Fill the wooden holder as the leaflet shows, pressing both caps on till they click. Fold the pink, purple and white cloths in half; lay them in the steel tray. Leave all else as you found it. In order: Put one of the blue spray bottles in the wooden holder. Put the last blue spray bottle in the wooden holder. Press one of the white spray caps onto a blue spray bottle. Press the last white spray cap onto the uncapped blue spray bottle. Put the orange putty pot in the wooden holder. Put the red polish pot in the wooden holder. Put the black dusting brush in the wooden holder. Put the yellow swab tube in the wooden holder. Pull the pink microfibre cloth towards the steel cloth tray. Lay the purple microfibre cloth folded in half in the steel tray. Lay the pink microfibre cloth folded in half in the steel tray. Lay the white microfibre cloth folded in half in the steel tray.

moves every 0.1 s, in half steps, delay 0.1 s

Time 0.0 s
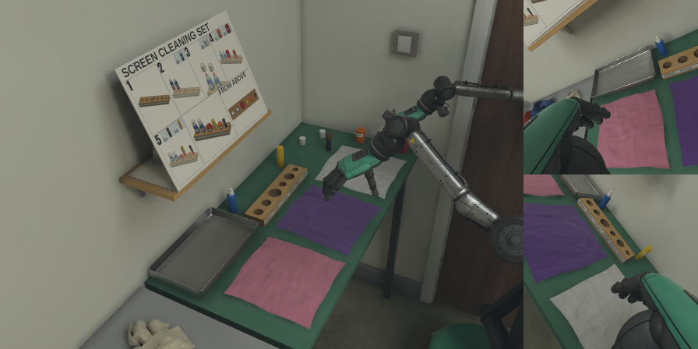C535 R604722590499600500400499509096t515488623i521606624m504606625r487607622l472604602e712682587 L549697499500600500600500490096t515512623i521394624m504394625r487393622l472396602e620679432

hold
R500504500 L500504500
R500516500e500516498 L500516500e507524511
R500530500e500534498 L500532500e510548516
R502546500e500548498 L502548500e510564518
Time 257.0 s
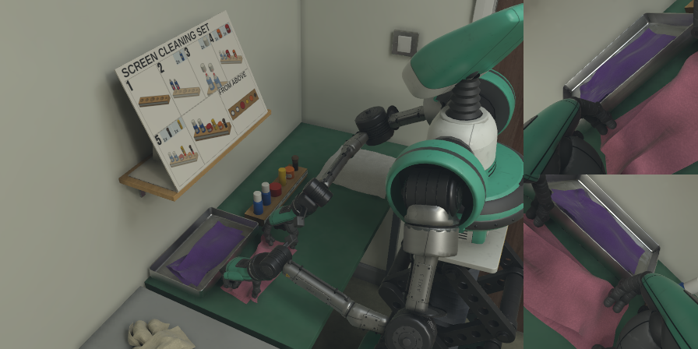C535 R504754517500600500407500537048t515515624i524578626m506579625r490540566l478539560e577696577 L475758479488599508580514442064t516495624i524416625m506415625r490459566l479461559e568724413

R496500501 Lt495486500
Lt495485500
hold
Lt496485500
R494502501
Lt496486499
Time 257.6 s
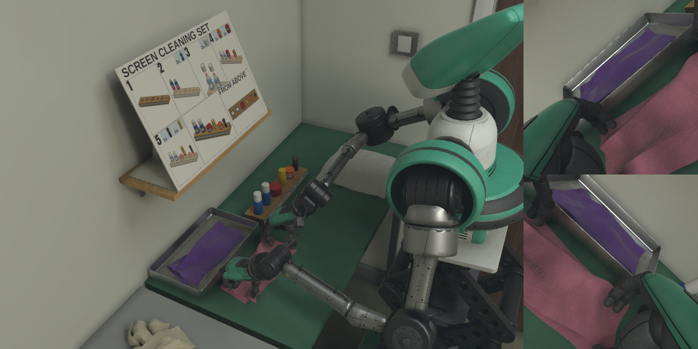C535 R504754517500600500407500537048t515515624i524578626m506579625r490540566l478539560e577696577 L475758479488599508580514442061t515492625i524416625m506415625r490459566l479461559e568724413

hold
hold
Lt497488499
R498502500
L496510499503500503500t500495500i500501500m500501500
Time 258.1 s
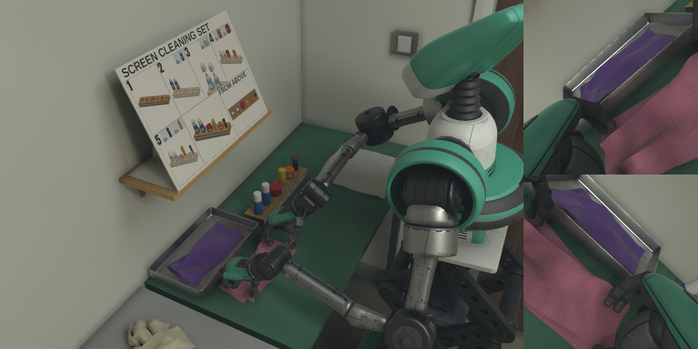C535 R503754517500600500407500538048t515515624i524578626m506579625r490540566l478539560e577696577 L475758479488599508580514442058t514489624i524416625m506415625r490459566l479461559e568724413

R498504500 L499510496506502507500t501491499i499504500m500504499r500500499l500500499
L503508495509502510500t502486499i499507500m500507499r500500497l501500497
R498506500 L505508495509502512500t502478497i499510499m500510498
L503508495507502511500t501481497i500508499r500500497l501499497
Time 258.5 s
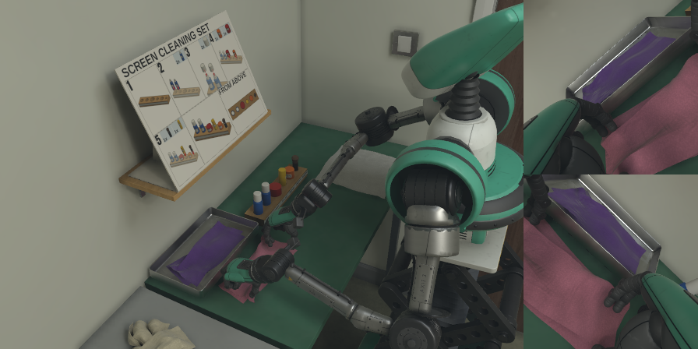C535 R503755517500600500407500538048t515515624i524578626m506579625r490540566l478539560e577696577 L476758478484598512579521442044t515481624i523423625m506422624r490459563l479461557e572724411

R498504500 L503508495506502509500t502480496i500510499m500509499r500500497l501500497
R500504500 L503504497t501486497i500509499m500509499l500500498
L506502499500500500500t500492498i500508499r500500497l500500498
R502504500 L504502499497500497500t500497501m500505500l500500498
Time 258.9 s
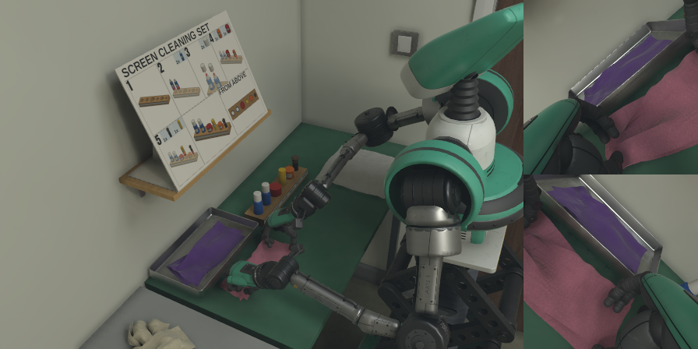C535 R503756518500600500407500538048t515515624i524578626m506579625r490540566l478539560e577696577 L476759478480597515578524442013t517461620i523434624m506433623r490460560l479461554e574724410

L504502499494502493500t499503502i500502500m500502501r500499497l500499498
R500504500 L502504500491502490500t499505503i500500501m500500502l500499498
R500504500 L498504500491502488500t499505502
R500504500 L498504500490502486500t499505502r499499499l500499500
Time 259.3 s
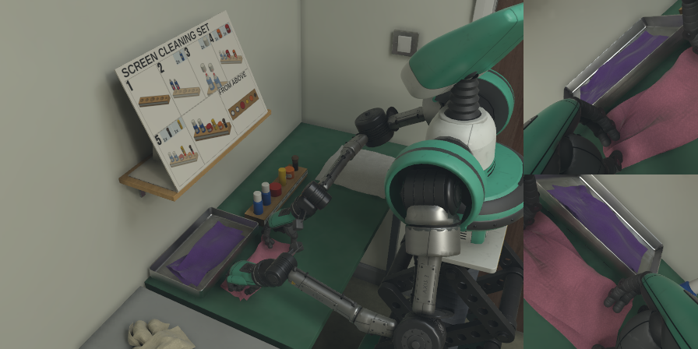C535 R503756517500600500407500537048t515515624i524578626m506579625r490540566l478539560e577697577 L477759478487599510578517440012t516462622i523435624m506435624r491459557l479460552e571723410

R500504500 L498506500489502486500r499499501
L498508500489500486500t499506502r500500502l500500502
R500504500 L498508500489500486500r500501503l500501503
L498508500491500488500t499507502r500501503
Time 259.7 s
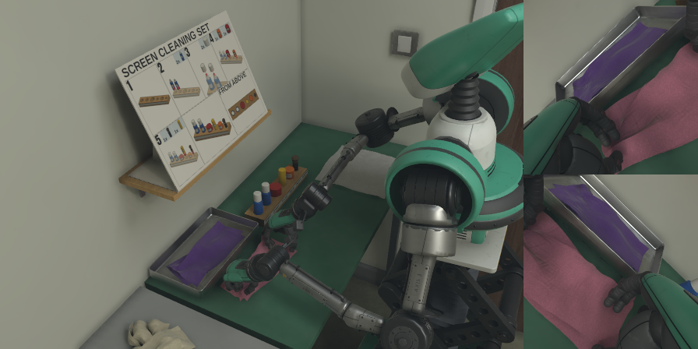C535 R503757517500600500407500537048t515515624i524578626m506579625r490540566l478539560e578697577 L477759478495600504579507439013t516462622i523435625m506435624r490458559l478459553e566723411

Lr500500503l501501502
Lr500500502l501500502
Lr500500502
hold
Ll500500501
hold
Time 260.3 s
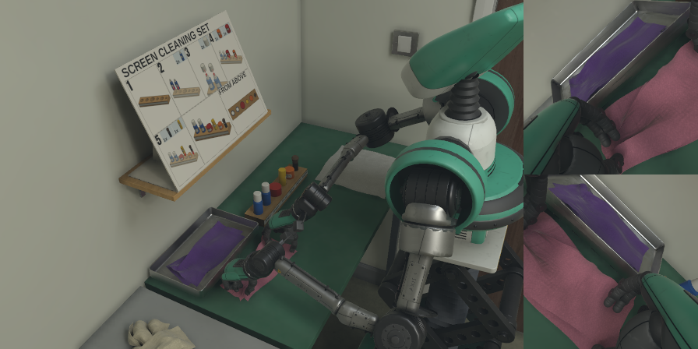C535 R503757517500600500407500537048t515515624i524578626m506579625r490540566l478539560e578697577 L477759478498600501579502439015t515465623i523435624m506435624r490459563l479460557e562722412

Lt500505501r500500501
R501500498
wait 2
Li501499501
hold
R500504500 L501510498
R500510500 L504512499
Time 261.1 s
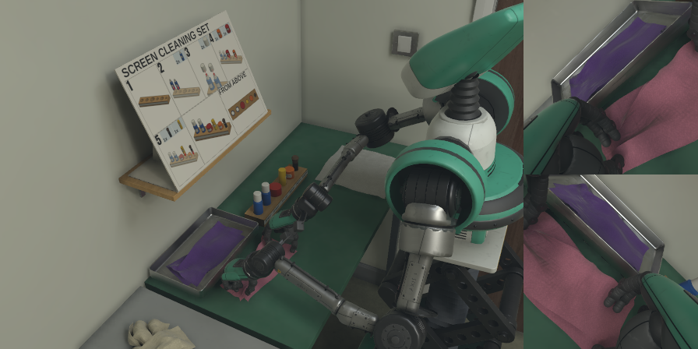C535 R504757517500600500407500537048t515515624i524578626m506579625r490540566l478539560e578697576 L477759478498600501579502439017t515467623i524436625m506435624r490459564l479460557e562722412

R498514500 L504514499
R500514500m500500501
Rm500501501 L502512500
Ri501502500
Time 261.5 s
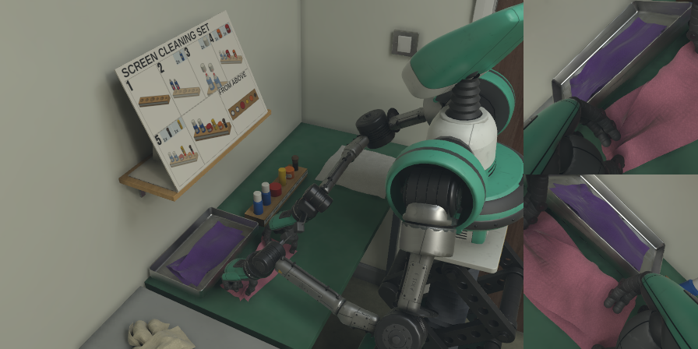C535 R503758517499600500407499538047t515515624i523577625m506578625r490540566l478539560e578698576 L477759478498600501579503439017t515467623i524435625m506435624r490459564l479460557e563722412

R500510502
Rm500502501
Ri501502500
Ri501503501
Rm500502502
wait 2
Rm500503501 L498506500t500501501l500501501
Ri500503500 L500510500t500495499i500503499m500502499l501500500
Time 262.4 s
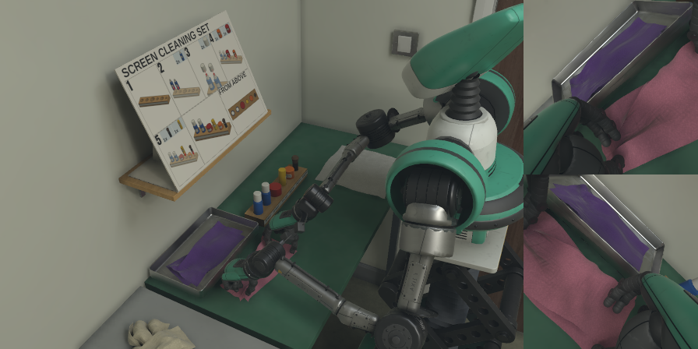C535 R504758517499600500407499537048t515515624i524578626m506578625r490540566l478539560e578698576 L477759478498600501579502439017t515467623i524435625m506435624r490459564l479460557e562722412

Lt501487496i499507498m500506498r500500497l500500498
L500510500t502482494i499509498m500508498l501499497
hold
Li499506499m500504499r500500497l501499498
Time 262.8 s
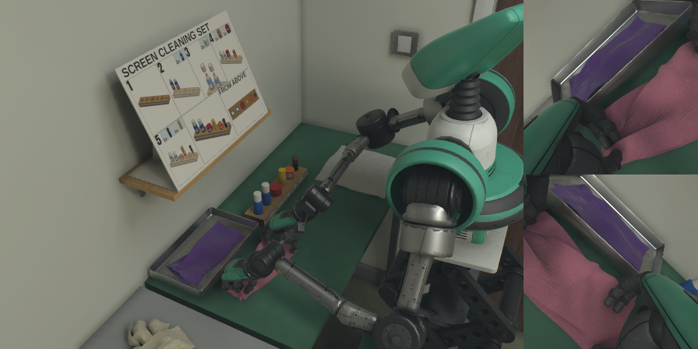C535 R504758517499600500407499537048t515515624i524578625m506578625r490540566l478539560e578698576 L476759478498600501579502439000t517455620i523441624m506441623r490459561l479460555e562722412

R500510502i501504500 L500508500t500493498i499506498m500504499l500500498
Rm500504502 Lr500499497l500500498
Lt500492497i499507498m500505499r500499497l500500498
Ll500499498
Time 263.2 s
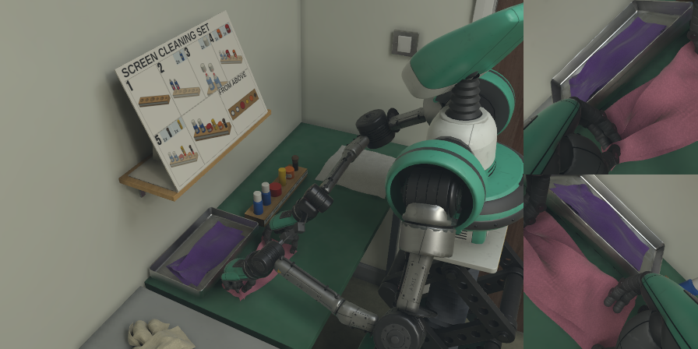C535 R504758517499600500407499537049t515515624i524579625m506578625r490540566l478539560e578698576 L476759478498600501579502439000t517454620i523441624m506442623r490459559l479460553e562722412

Rm501504502 Lt501492497r499499498
Ri500500501 Lt501491497i499508498m499505498
Ll500499499
Ri499499500 L500506500
Ri499499500 L500504500t501490496i499509497m500506497
L500498500r500499500
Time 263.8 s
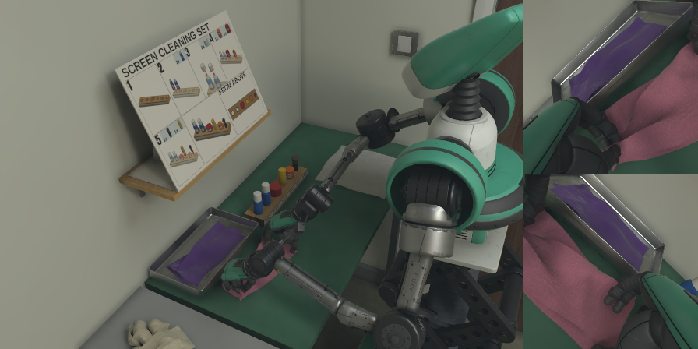C535 R504758517499600500407499537049t515515624i524580626m506578625r490540566l478539560e578697576 L477759478499600501579502439000t517454621i523442625m506444623r490458556l478458551e562722412

Ri499499500 L500490500
Ri499499500m500505502 L498482500t500489496
Ri499498499 L498478500
L498476500i498509497
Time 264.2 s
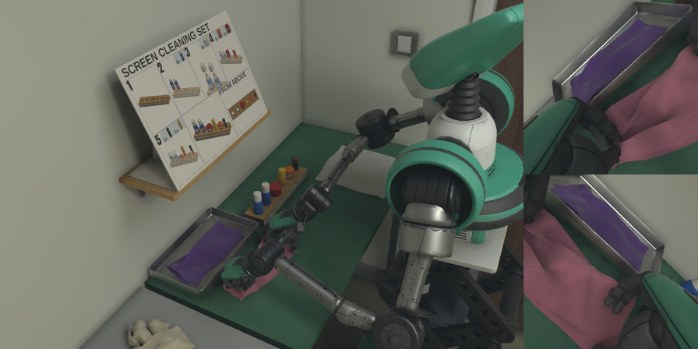C535 R503758517499600500407499537049t515515624i523580626m506578625r490540566l478539560e578697576 L477757478499600501579501439000t517454621i524442625m506445623r490457556l478458551e561722411

Rm501506501 L498476500m499506498
Ri501500500 L498480500t501489495
Li498510497
Rm500506502
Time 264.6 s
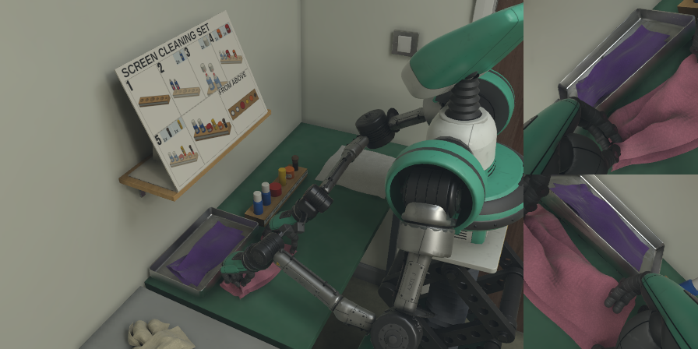C535 R503758517499600500407499538048t515515624i523578625m506578625r490540566l478539560e578697576 L477752478499600501579501439000t516454621i523442625m506445623r490457556l478458551e560721411

Lt501488495m500506497
Rm500507502 Lm500506497
Ri500501501 Li499510496
hold
L498502500
Rm500507502
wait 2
Ri501501500 L495492503500502500500
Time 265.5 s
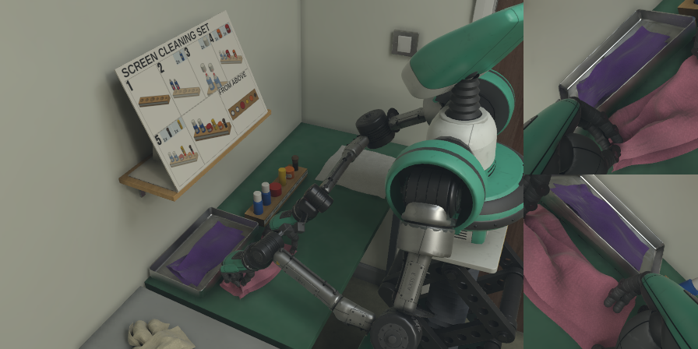C535 R504758517499600500407499538048t515515624i523578626m506579625r490540566l478539560e578698576 L477752478499600501579501439000t516454622i524443625m506445624r490457556l478458551e560721411

R499510502499500496500 L494484508
R499510502499500494500 L491476512
R499510502497500495500m501507502 L490472517500502502500
R499508502496498493500 L486470520
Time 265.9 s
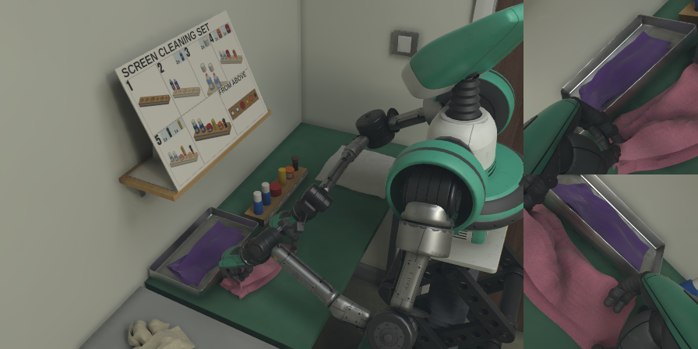C535 R503758517500600500407500538048t515515624i524578625m506578625r490540566l478539560e578697576 L475748480498600501578502438000t516454622i524443625m506445624r490457556l478458551e557721412

L485470524502502501500
R499508502498500492500 L482474529502502501500
R498508500496500493500 L481476531503504503500
L479480534503504503500
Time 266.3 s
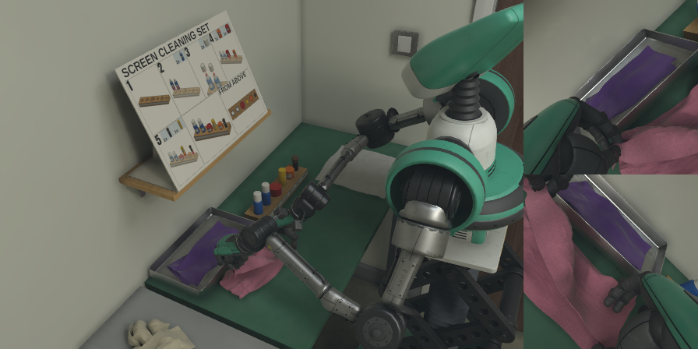C535 R503758517504600499407504537048t515515624i524578625m506578625r490540566l478539560e577697576 L472742486496600502577504436000t516454622i524443625m506445624r490457556l478458551e551720416

R500510500497500495500 L479482534503504503500
R500508500499500494500 L479486534503504503500
R500508500499498494500 L480490529503504503500
R499510502499498494500i500501500 L483496525503504503500
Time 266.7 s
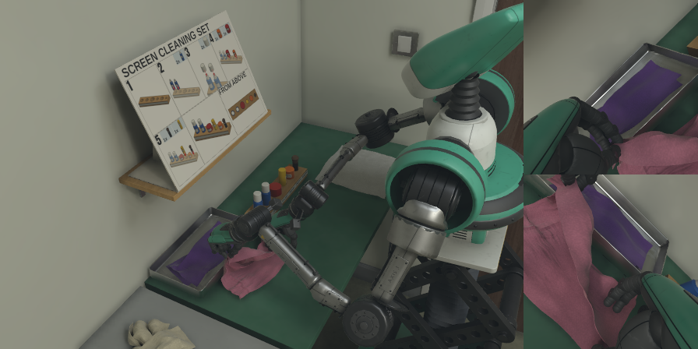C535 R503757517505600498407506537049t515515624i524579626m506579625r490540566l478539560e577697576 L468739492494600504575507434000t516454622i524443625m506445624r490457556l478458551e546720420

R499510502497500495500 L486496520502504501500
R500510500 L493500512
hold
L498502500
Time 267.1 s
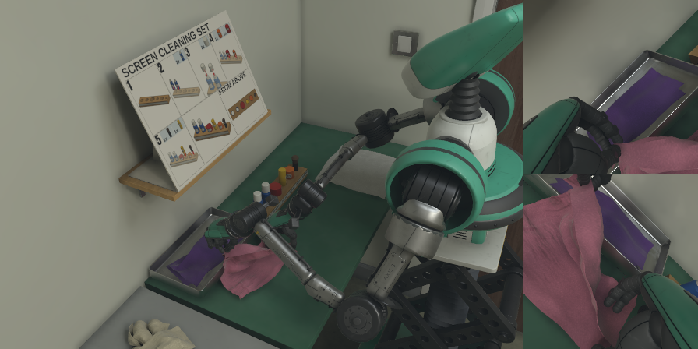C535 R503757517507600497407507537048t515515624i524578625m506578625r490540566l478539560e577697576 L466738495494600505574508433000t516454622i524443625m506445624r490457556l478458551e545720422

Ri500502500
hold
Ri500501500m500506502
R499510502t500502500i500499500m500501500
R497510503t500508500i500496500m500497500r500500499l501500499
R495510503t500503500i500498500r499500500l501500500
R495510503t500504500i500496500m500496500
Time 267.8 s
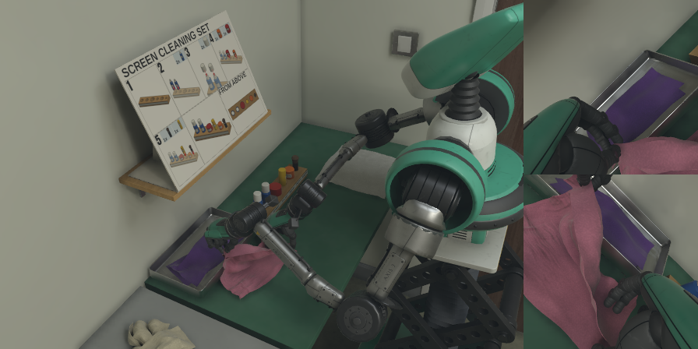C535 R503757518507600497407507537042t515519624i524576625m506576625r490540566l479539559e577697576 L466738495494600506574508433000t516454622i524443625m506445624r490457556l478458551e545720422

R495508503t500503500i500496500m500496500r500500501
R495508503i500497501m500496501
R495506503t500504500i500497501m500497501
R497504503t500504500i500497501m500497501
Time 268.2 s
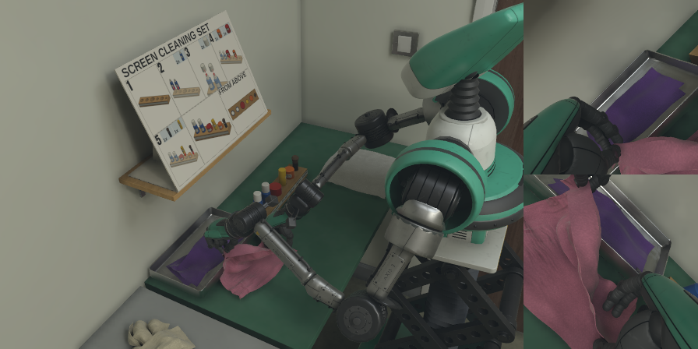C535 R501758518507600497407508537032t515522624i523570625m506570625r490540566l479539560e577697575 L466738495494600506574508433000t516454622i524443625m506445624r490457556l478458551e545720422

R497504503i500496500m500496500
R497502503t499504500i500495500m500496500
R497500503t499504500i500495500m500496500
R496500501t500505500i500495500m500496500
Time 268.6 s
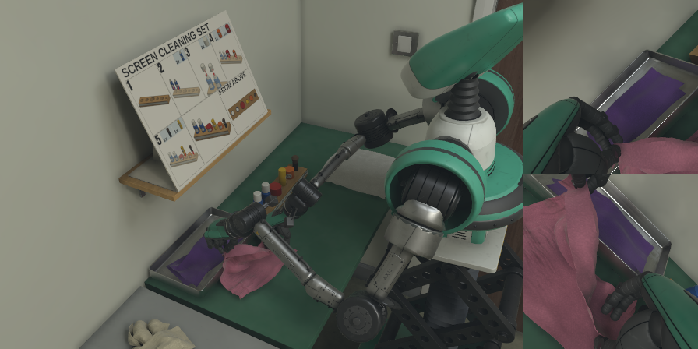C535 R500758519507600497407508537023t515527624i524565625m506565625r490540566l479539560e577696575 L466739495494600506574508433000t516454622i524443625m506445624r490457556l478458551e545720422

R496498501t500504500i500495500m500496500
R496498501t500504500i500495500m500496500
Rt500504500i500496500m500496500
R498498500t500504500m500497500
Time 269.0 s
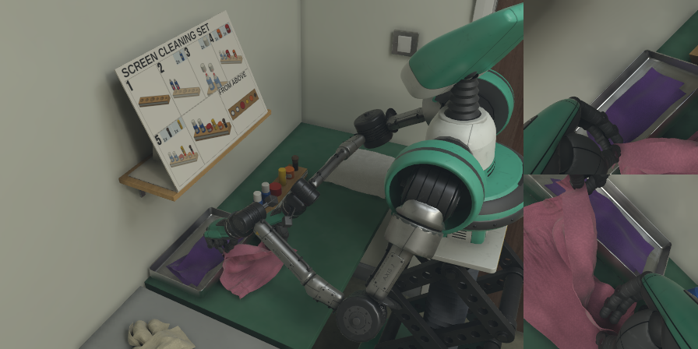C535 R499757519508600497407509537014t515531624i524560625m506561625r490540566l479539560e576696575 L466739495494600506574508433000t516454622i524443625m506445624r490457556l478458551e545720422

Rt500501500m500499500
Rt500507498i499496499m500497499r500500498l500500499
Rt500502500i500497500m500498500r500500499l499500500
Rt500504500i500495500m500496500l500500501
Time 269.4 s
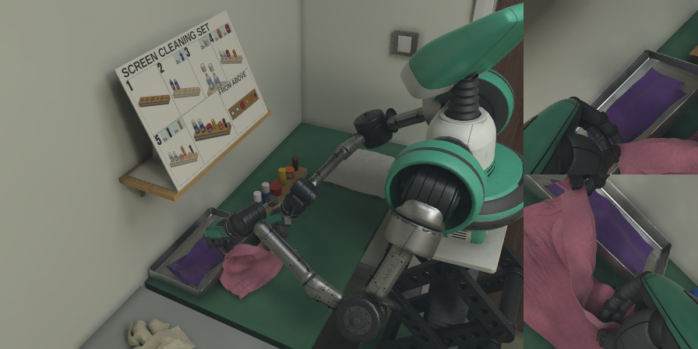C535 R499757519508600497407509537005t515536624i523556625m506557625r490540566l479539559e576696575 L466739495494600506574508433000t516454622i524443625m506445624r490457556l478458551e545720422

Rm500496501r500500501l500500501
Rt500503500i500495500m500496500
Rt500504500i500495499m500495500
Ri500495499m500495500
